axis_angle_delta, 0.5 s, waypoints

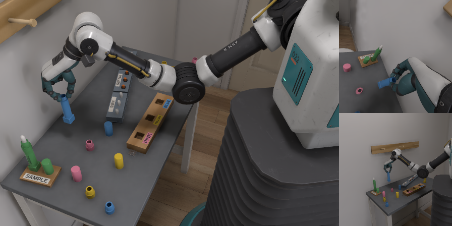R 621 -251 195, 0 0 -100, 99 16 0, 12, tips 15 30 124, 24 57 125, 6 58 125, -10 43 57, -22 41 52. Base. Camera 452 478 833, -15 -69 -71, -99 16 5

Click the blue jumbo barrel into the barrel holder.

position: -0.1 0.0 0.0; rotation: 0.29 0.89 0.36 0.2; gripper: 0.0; thumb: 0.0 0.4 -0.1; index: -0.1 -0.4 -0.1; middle: 0.0 -0.2 -0.1; ring: 0.0 -0.1 0.0; little: 0.0 -0.1 0.1
base: 0.0 0.0 0.1
